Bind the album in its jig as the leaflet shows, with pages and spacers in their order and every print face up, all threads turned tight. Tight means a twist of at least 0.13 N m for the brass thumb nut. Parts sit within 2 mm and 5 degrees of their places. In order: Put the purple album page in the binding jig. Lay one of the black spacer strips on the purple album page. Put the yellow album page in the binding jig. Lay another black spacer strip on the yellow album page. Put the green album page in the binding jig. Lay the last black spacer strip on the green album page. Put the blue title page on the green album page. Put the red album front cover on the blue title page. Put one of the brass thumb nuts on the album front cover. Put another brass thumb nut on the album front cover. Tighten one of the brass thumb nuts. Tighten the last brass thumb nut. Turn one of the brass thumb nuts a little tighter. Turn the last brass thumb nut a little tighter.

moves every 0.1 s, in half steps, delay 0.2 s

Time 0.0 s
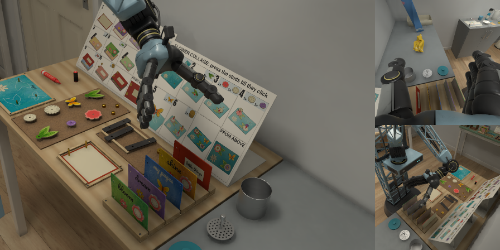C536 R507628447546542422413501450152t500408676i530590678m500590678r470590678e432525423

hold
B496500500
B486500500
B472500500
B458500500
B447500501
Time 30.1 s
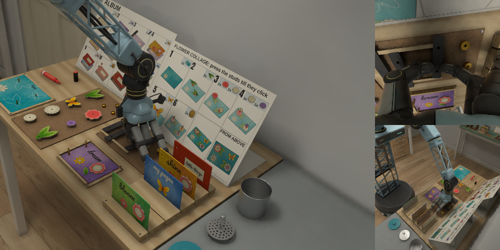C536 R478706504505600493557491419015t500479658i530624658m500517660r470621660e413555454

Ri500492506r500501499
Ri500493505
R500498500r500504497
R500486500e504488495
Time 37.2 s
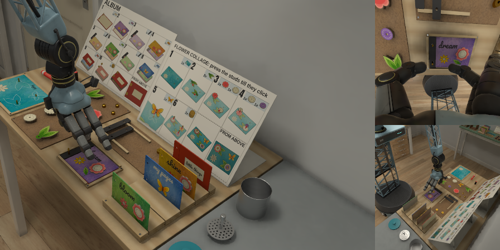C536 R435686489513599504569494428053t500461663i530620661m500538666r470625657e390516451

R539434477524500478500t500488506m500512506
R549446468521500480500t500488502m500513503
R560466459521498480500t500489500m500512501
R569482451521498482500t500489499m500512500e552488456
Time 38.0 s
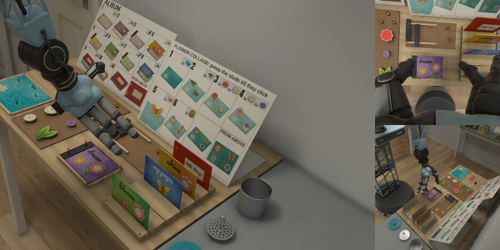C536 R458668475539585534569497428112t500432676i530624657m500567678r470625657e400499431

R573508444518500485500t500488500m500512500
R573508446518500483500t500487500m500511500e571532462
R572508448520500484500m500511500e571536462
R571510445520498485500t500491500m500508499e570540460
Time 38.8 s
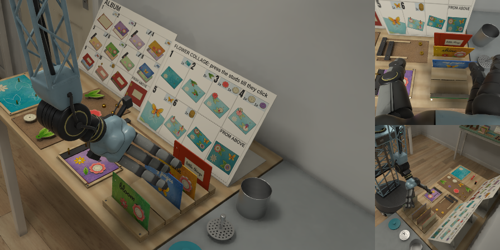C536 R487671454555565553570499428152t500407676i530624657m500591678r470625657e428512414

R532504475509500492500
R522502484506500494500
R514502490
R511502493503500499500
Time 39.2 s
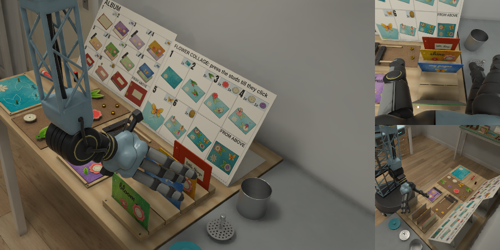C536 R494671448558559557570500428152t500407676i530624657m500591678r470625657e434516409

hold
hold
hold
hold
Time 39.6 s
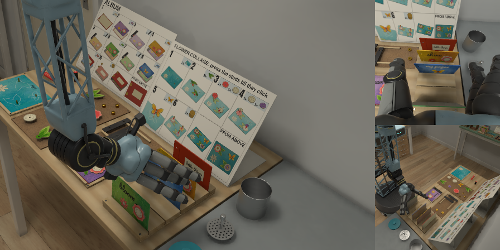C536 R496671448558558557570500429152t500407676i530624657m500591678r470625657e436517408

hold
R518516516
R537534535e513542523
R548546547
R544544544
R533534534501500498500
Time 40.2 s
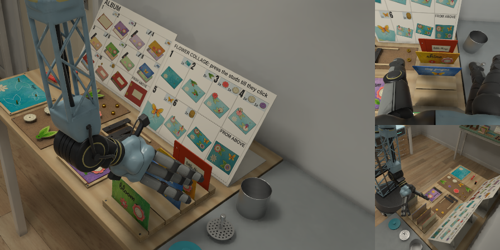C536 R500676452558558557570500429152t500407676i530624657m500591678r470625657e438524411

R525524527
R514514515
hold
hold
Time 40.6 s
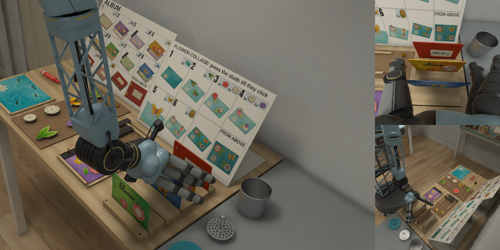C536 R507682459558557558570500429152t500407676i530624657m500591678r470625657e440530413

R498500499
hold
hold
Rt500502500m500498500
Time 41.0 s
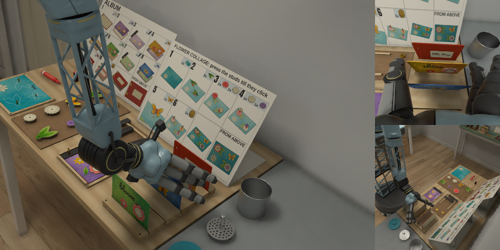C536 R507683459559557558570500429152t500407676i530624657m500591678r470625657e440531413

Rt500506500m500495500
Rt500509500m500492500
Rt500506500m500498500
Rt500502501i500497502m500495502r500497503
Rt500503501i500493506m500490503r500493506
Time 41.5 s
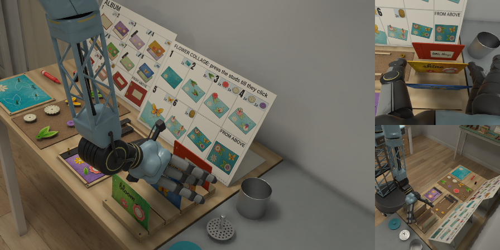C536 R507683459559557558570500429149t500413677i530624657m500585679r470625657e440531413

Rt500504501i500492506r500493506
Ri500492506m500492501r500493506
Rt500505501i500492506m500494501r500492506
Rt500506501i500492505m500493501r500492506
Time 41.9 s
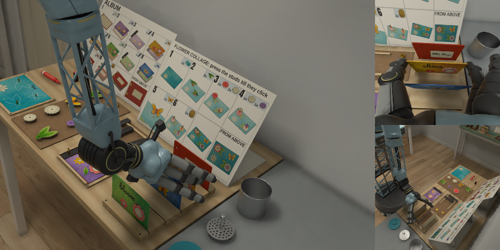C536 R507683459559557558570500429144t500414677i530617663m500581680r470619662e440531413

Ri500492505r500492506
Ri500492505m500492502r500492505
R500490500t500509503i500492504m500486503r500495503
R501472498t500512503i500493504m500481503r500498501
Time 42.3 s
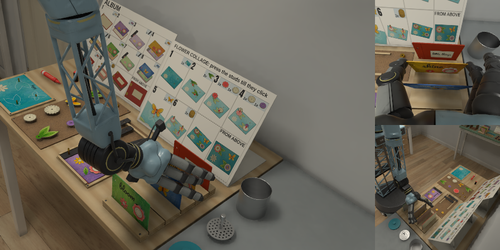C536 R507683459559557558570500429144t500415676i530608669m500582679r470611668e440531413

R500452500t500513503i500493504r500496502
R497434503497500501500i500495503m500480503r500495503e471440492
R480436521496500505500t500513503i500494503e458436505
R455454548493500508500r500496502
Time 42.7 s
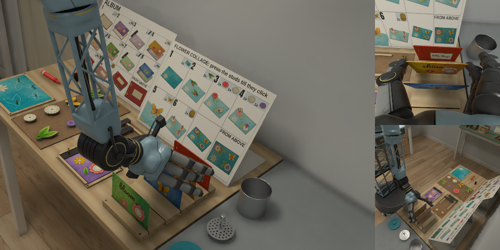C536 R507676459559557558570500429142t500416676i530600674m500581678r470605672e437523412

R433476570488500511500
R423488580485500512500
R421494581487500513500r500498501
R422496582487500513500e430476559
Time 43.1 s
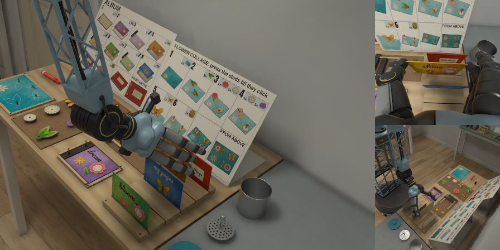C536 R498668469555564554570500429142t500416676i530595676m500581678r470600674e426513419

R424500576482500517500e429476555
R426506564473500525500e437476543
R436514542466500533500e458482524
R453520522463500536500
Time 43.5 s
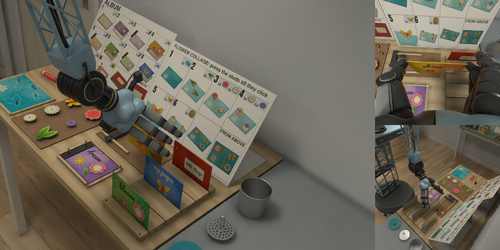C536 R482668484548575547570500429142t500416676i530595676m500581678r470599675e413508429

R465522510460502537500
R469524505460502537500
R472524503460500539500
R471526505460500539500
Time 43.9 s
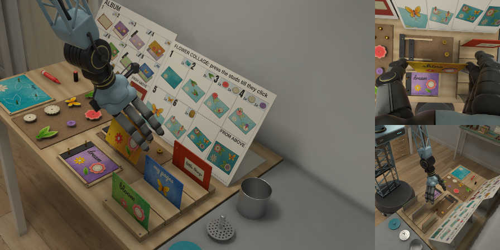C536 R472673488527593525569499428142t500416676i530595676m500581678r470598675e412509431

R471526505460500539500
R471528505460500539500
R471528505459500541500
R473532504458502539500
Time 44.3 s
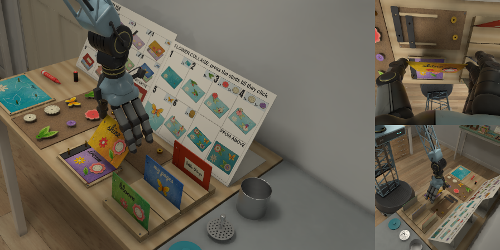C536 R464678489502600498570498428142t500416676i530595676m500581678r470598675e417521435

R473532504460502537500
R472532503463500536500
R474528502466500533500
R478526501472500527500
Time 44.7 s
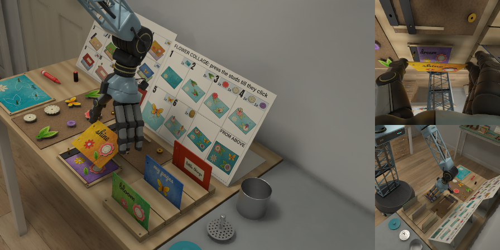C536 R458684490476593471570496428142t500416676i530595676m500581678r470598675e422544444

R485520499481502519500
R492514497487502513500
R497508497493500508500
R498506499496500505500
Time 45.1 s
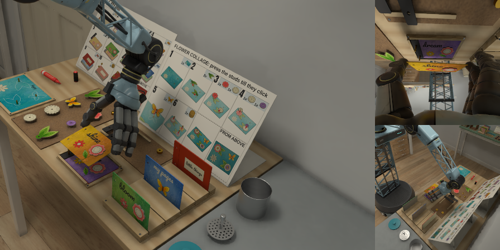C536 R453688490461581457570496429142t500416676i530595676m500581678r470598675e423562448

hold
R501502498497500501500
hold
hold
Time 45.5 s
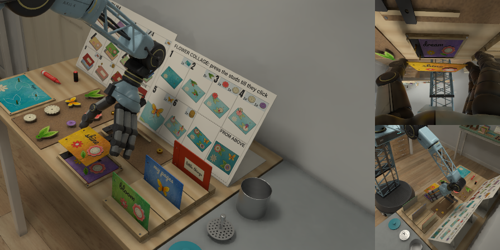C536 R453689490459579455570496429142t500416676i530595676m500581678r470598675e424565448

hold
hold
hold
hold
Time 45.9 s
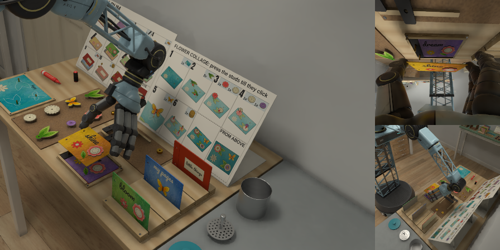C536 R453689490458579454570495429142t500416676i530595676m500581678r470598675e423566448

hold
R502520501502500501500
R503540503503502503500
R503546503
R504534501
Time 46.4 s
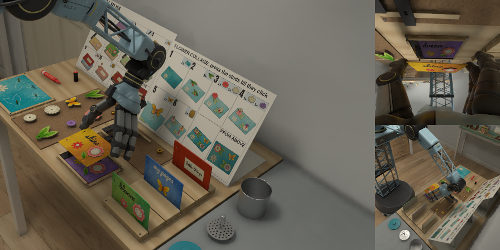C536 R453693490458579455570497429142t500416676i530595676m500581678r470598675e424570448

R502520501
R500516500
R502514501
R500514500
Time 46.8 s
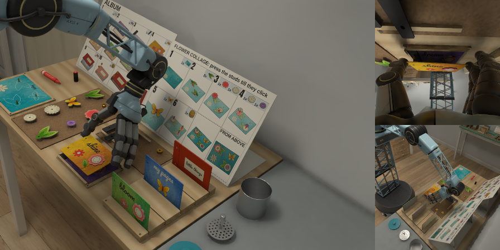C536 R454698490457579455570497428142t500416676i530595676m500581678r470598675e424576448

R498512499
R498512499
R500508500
hold
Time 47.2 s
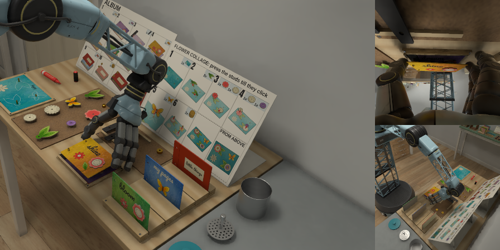C536 R453701490457579456569497428142t500416676i530595676m500581678r470598675e424578448

hold
hold
hold
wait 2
Rt500506502m500490503r500499500
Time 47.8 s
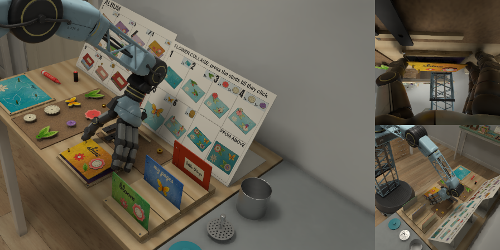C536 R454701490457579456569497428142t500416676i530595676m500581678r470598675e424578448

Rt500499500m500500501r500499500
Rm500501500r500501500
Rr500501500
Rt500499500m500501500
hold
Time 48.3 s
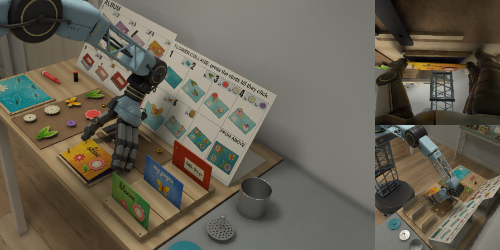C536 R454701490457579456569497428146t500414676i530595676m500583678r470599675e424578448

Rt500495500i500502499m500505500r500501499
Ri500514492r500513492
Rt500497500i500520489r500516490
Ri500518489m500501500r500516490
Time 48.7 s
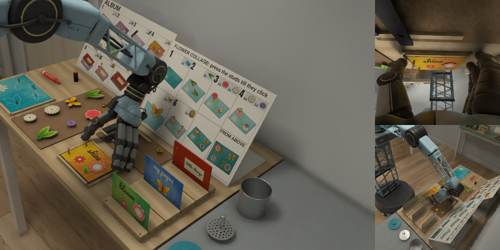C536 R454701490457579456569497428152t500411676i530596675m500587678r470599675e424578448

Ri500513491r500515489
Ri500511491r500511491
Ri500508494
Rr500504496
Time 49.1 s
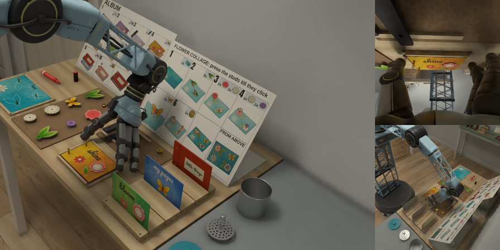C536 R454701490457579456569497428152t500409676i530615664m500589678r470617664e424578448

Ri500503498
R500498500t500501500m500498500
R500484500t500505500i500501499m500495500
R500466500t500508500m500492500
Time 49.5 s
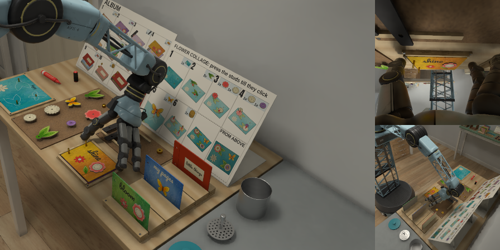C536 R454701490457579456569497428152t500409676i530624658m500589678r470624657e424578448

R500452500t500510500m500490500
R500452500t500510500m500489500
R502462513503500497500t500508500m500489500
R502476526506500494500t500507500m500489500
